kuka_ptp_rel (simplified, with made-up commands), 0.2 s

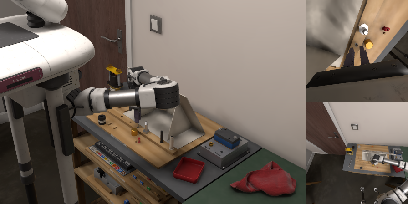R joints 58 99 -100 127 -89 76 127, 621 30 73, 0 1 -100, -85 -52 -1, 17. Torso joints 669. Base. Camera -409 -1055 1018, 63 60 -50, 69 -72 0

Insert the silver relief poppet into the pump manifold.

PTP_REL {A1 -0.29, A2 -0.09, A3 -0.25, A4 -0.33, A5 -0.02, A6 0.10, A7 0.19}
